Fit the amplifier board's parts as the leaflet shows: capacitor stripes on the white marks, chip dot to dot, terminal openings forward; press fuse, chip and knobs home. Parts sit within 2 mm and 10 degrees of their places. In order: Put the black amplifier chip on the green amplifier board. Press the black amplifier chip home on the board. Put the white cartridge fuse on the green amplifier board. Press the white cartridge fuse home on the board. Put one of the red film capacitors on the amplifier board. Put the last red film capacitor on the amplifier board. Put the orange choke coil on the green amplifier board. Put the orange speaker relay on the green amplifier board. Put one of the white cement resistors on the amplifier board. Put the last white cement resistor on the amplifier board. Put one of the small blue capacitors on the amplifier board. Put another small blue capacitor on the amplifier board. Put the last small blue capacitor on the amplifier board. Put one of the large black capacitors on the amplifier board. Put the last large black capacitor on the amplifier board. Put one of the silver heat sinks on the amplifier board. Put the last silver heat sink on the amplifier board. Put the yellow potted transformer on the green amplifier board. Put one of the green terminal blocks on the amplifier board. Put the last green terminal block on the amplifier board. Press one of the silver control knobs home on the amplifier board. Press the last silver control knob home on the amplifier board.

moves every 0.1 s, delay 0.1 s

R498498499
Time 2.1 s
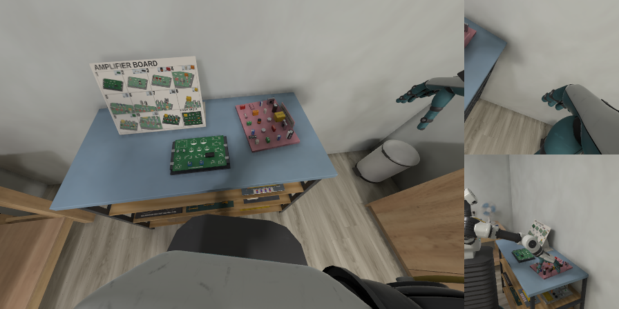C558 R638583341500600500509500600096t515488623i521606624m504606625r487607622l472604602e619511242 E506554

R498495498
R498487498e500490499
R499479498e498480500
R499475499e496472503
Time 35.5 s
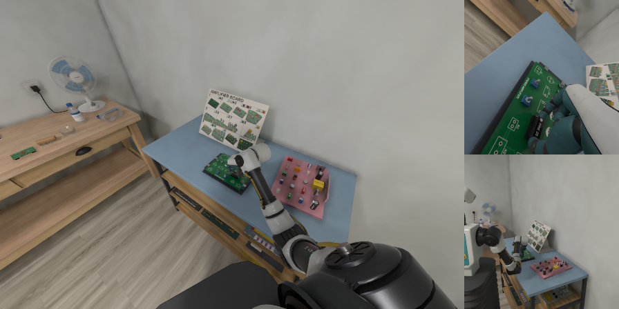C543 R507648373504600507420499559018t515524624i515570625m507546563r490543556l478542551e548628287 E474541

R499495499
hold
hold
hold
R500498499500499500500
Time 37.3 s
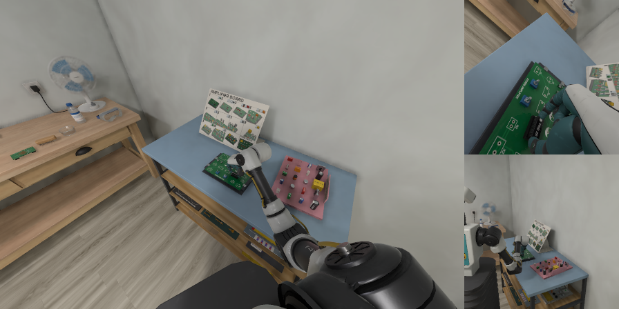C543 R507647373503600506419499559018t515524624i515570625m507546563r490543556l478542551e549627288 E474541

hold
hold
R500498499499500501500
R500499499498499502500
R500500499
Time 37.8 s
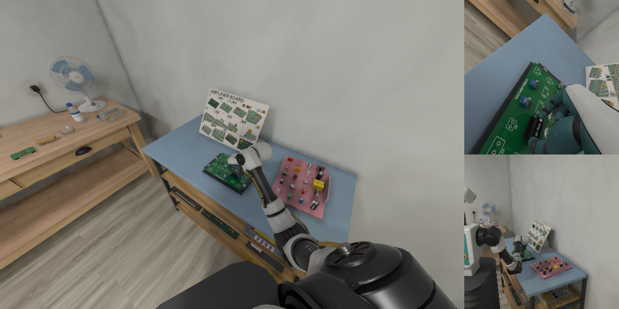C543 R507647373503600506419499559018t515524624i515570625m507546563r490543556l478542551e550627288 E474541

R500501498
R499501498
R499501498
R499502499
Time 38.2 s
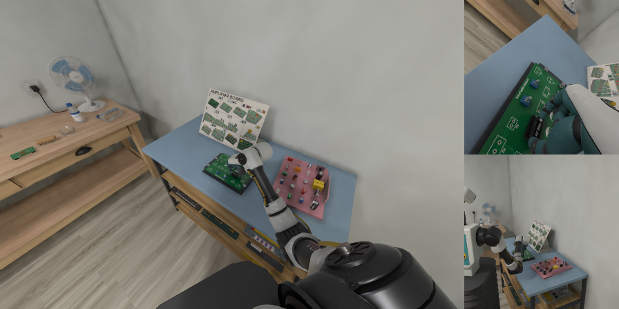C543 R507647373501600504419498558018t515524624i515570625m507546563r490543556l478542551e551627288 E474541

R500503499
hold
hold
R499498499
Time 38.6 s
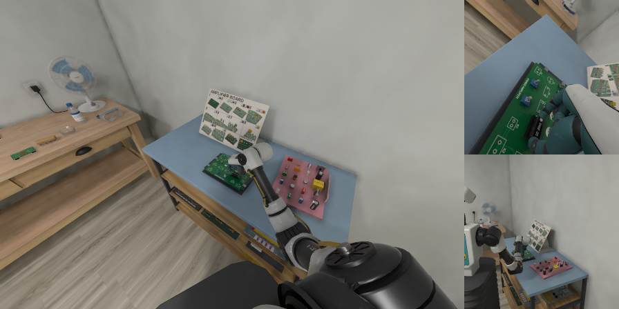C543 R507648373501600505419498558018t515524624i515570625m507546563r490543556l478542551e551627288 E474541

R499495499
R499495499
hold
hold
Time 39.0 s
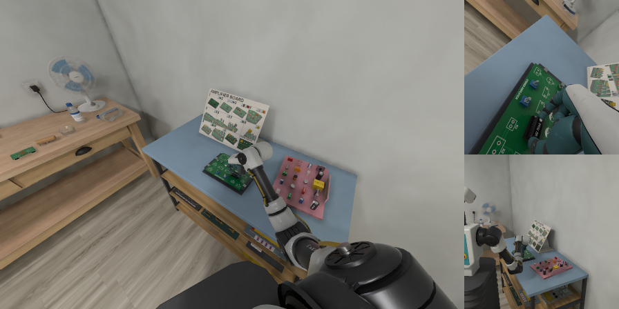C543 R507647373501600504419498558018t515524624i515570625m507546563r490543556l478542551e551626288 E474541

hold
R499498498500500501500
R498499498
R499500499
R499501499
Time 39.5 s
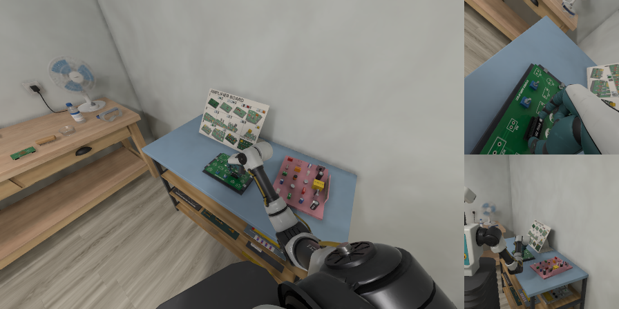C543 R507647373500600504419498558018t515524624i515570625m507546563r490543556l478542551e551626288 E474541

R499501499
R499501499
R500502499
R500503499
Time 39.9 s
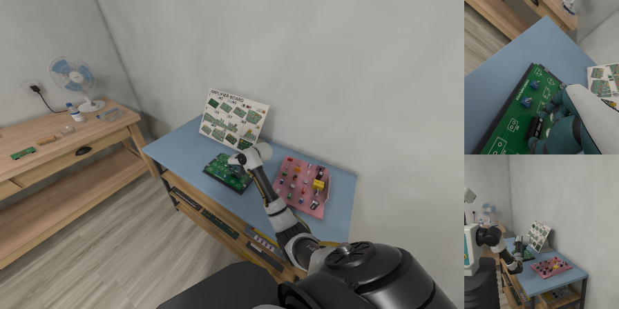C543 R507648373500600504419498558018t515524624i515570625m507546563r490543556l478542551e551627288 E474541

hold
hold
R499498498
R499495498
R499495499
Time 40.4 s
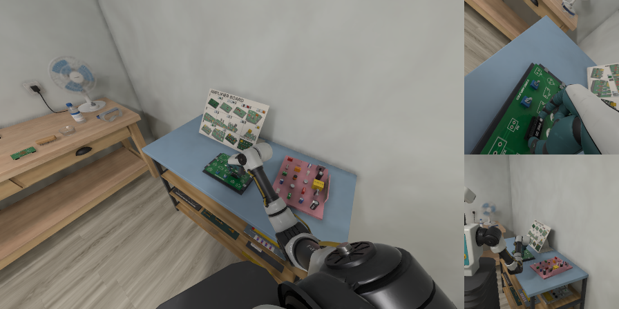C543 R507648373500600504419497558018t515524624i515570625m507546563r490543556l478542551e551627288 E474541

hold
R500497499
hold
hold
R500499498
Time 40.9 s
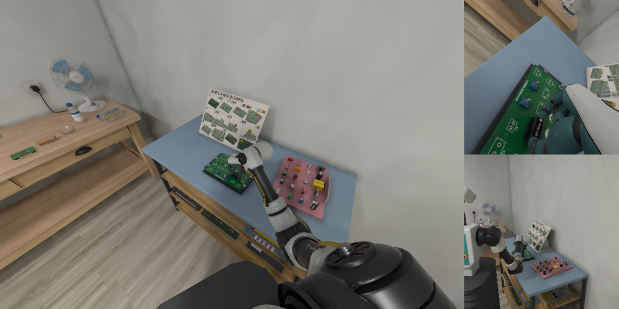C543 R507647373500600504419498558018t515524624i515570625m507546563r490543556l478542551e551626288 E474541

R501499497
R501500497
R500501498
R499502499
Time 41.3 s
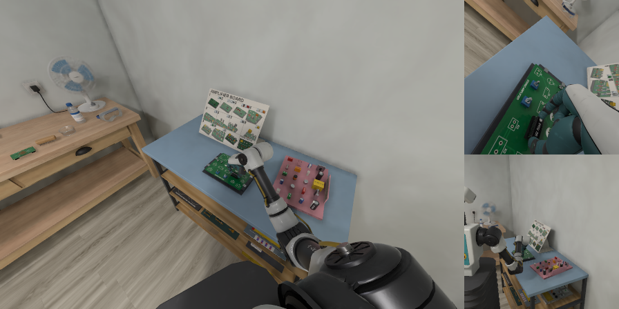C543 R507647372500600504419498558018t515524624i515570625m507546563r490543556l478542551e551627288 E474541

R499502499
R500501499
R500501499
hold
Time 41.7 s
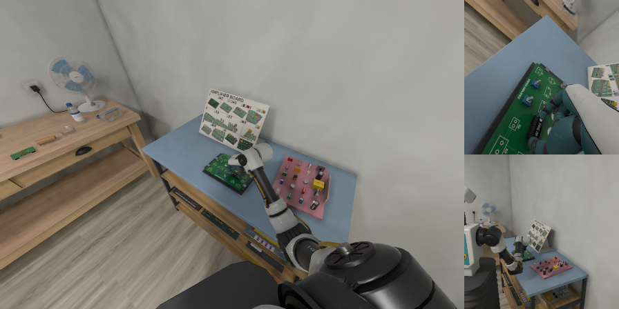C543 R507648373500600504419498558018t515524624i515570625m507546563r490543556l478542551e551627287 E474541

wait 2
Rt500507499i501492499
Rt500501500i500500501
Rt500498500i500502500
Rt500496500i500504500
Rt500494500i500505499m500499503r500499502l500499501
Ri500505500m500499506r500500504l501497503
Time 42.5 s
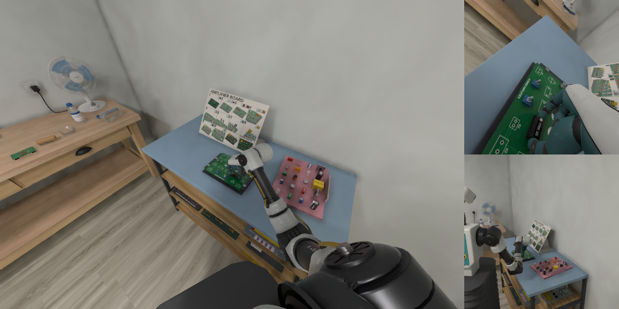C543 R507648373500600504419498558022t515522624i515573626m507546563r490543556l478542551e551627288 E474541

Ri500502500r500499504l500499504
Rm500500506r500497504l500499503
Ri500499500m500499505r500498504l501499506
R499497499m500499505r500499505
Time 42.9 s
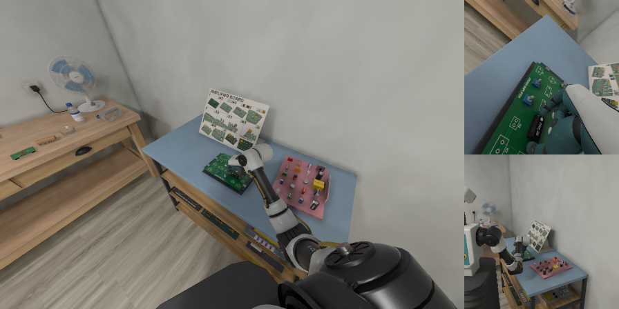C543 R507649373500600504419498558028t515518625i515577626m507544569r490541561l478540554e551627287 E474541

R499493499499501500500
R500487500498501500500
R501482501498500500500r500500501
R501480502497500500500
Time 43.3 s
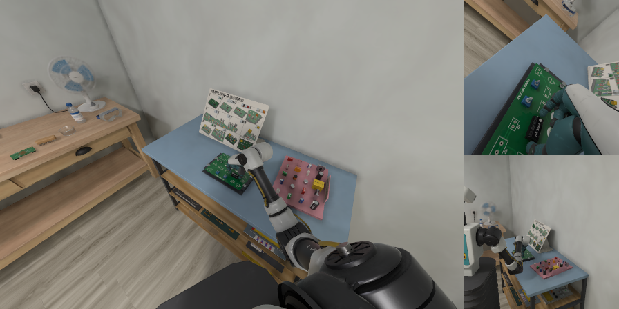C543 R507647373500600503419498559028t515517625i515576626m507543574r490540565l479539559e551626288 E474541

R501483501
hold
hold
hold
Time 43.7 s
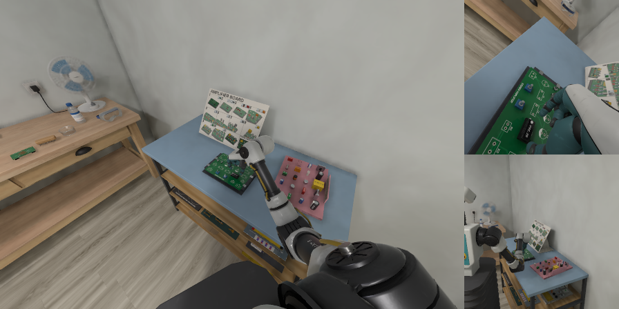C543 R508641373500600500419500559028t515517625i515576626m507543574r490540566l479539559e552624292 E474541

R499498499t501501500
Rt516506500i500510500m499500506r500500501
Rt541528493i503535494m498510531r499500517l500499504
Rt551549477i506549485m497553551r496527548l496508529
Rt535563461i509546479m498597528r491578546l487540544
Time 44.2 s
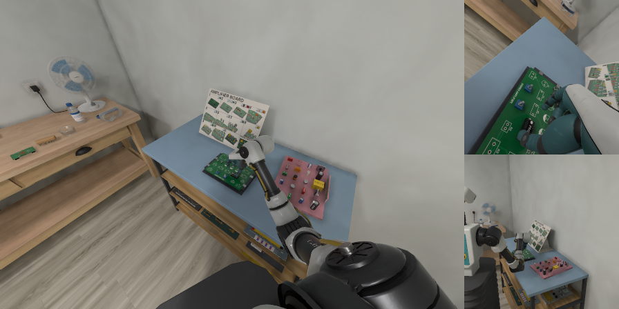C543 R507641373500600500419500559026t545532623i516600623m505547596r490539577l479538563e552624292 E474541

Rt503561456i509532479m500597494r494597515l478576524
Rt487540471r496575483l484574496
Rt490516488i503505496m501511492r501524488l494538487
Rt498499502i497489510m500491506r500504497l500512491
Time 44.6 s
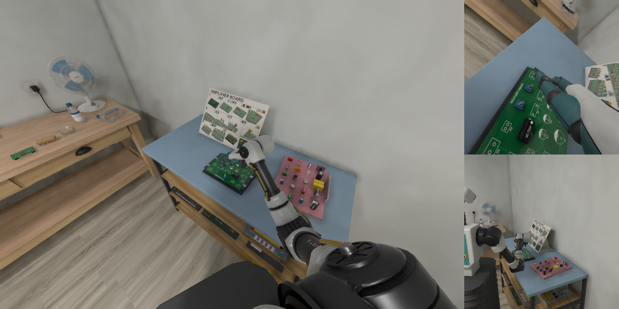C543 R507641373500600500419500559030t562601576i526640600m504651606r482638604l459615593e551624292 E474541

Rt497486510i491460525m499457519r501479513l501495503
Rt487472513i491430525m500414500r504429509l507461514
Rt475461507i496422511m502410464r507408474l515427495
Rt468458495i499449500m503444451r506433452l516433467
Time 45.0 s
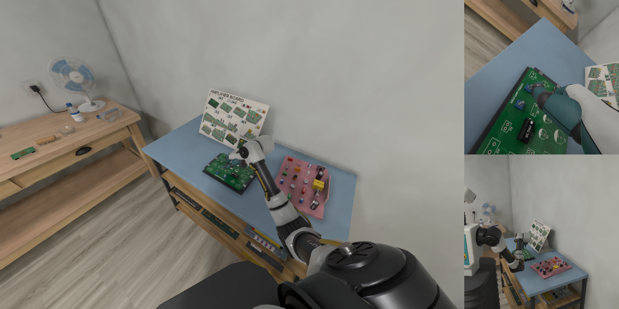C543 R508641373500600500419500559000t551582588i517587628m504578621r485586620l465592603e552624292 E474541

Rt477472492i500479497m502483468r503475454l504463458
Rt486484494i500495499
Rt494496498m500499495l503500492
R499500499t497497499m500500496l502500497
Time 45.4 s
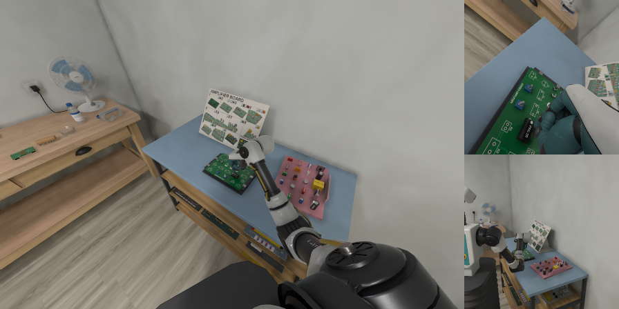C543 R508641373500600500419500559000t523547581i517552626m506543578r490540567l476539562e552624292 E474541

R499506499i500497499
R499512499
R500513498
R500510499i500499500
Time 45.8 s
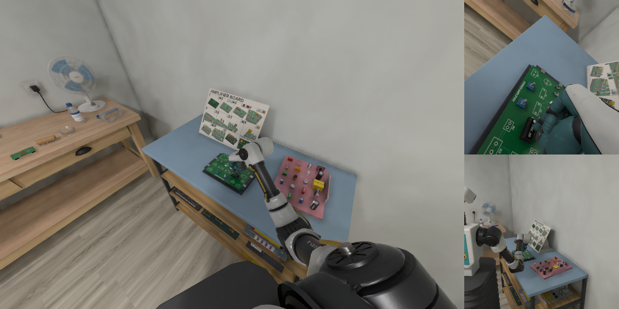C543 R507645373500600500419500559000t521545580i517548625m506544574r490540566l478539560e551625291 E474541

R500508499
R500509498
R500512498
R501514497
